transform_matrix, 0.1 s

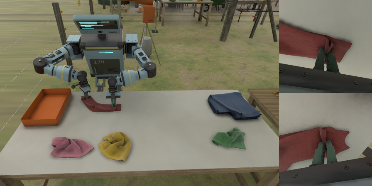R 352 -156 17, 1 0 -100, -81 -58 -1, 8. L 480 86 20, 26 1 -96, -2 100 1, 7. Base. Camera 1580 203 931, -81 6 -58, 7 100 1
right matrix: 0.585 -0.811 0.013 0.352 -0.811 -0.585 -0.002 -0.156 0.009 -0.010 -1.000 0.017; gripper: 0.008
left matrix: -0.965 -0.019 0.263 0.480 -0.016 1.000 0.013 0.086 -0.263 0.008 -0.965 0.020; gripper: 0.007
base: 0.000 0.000 0.000

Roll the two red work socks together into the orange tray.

right matrix: 0.586 -0.811 0.011 0.349 -0.811 -0.586 -0.002 -0.158 0.008 -0.008 -1.000 0.016; gripper: 0.015
left matrix: -0.965 -0.020 0.263 0.480 -0.017 1.000 0.014 0.090 -0.263 0.009 -0.965 0.020; gripper: 0.016
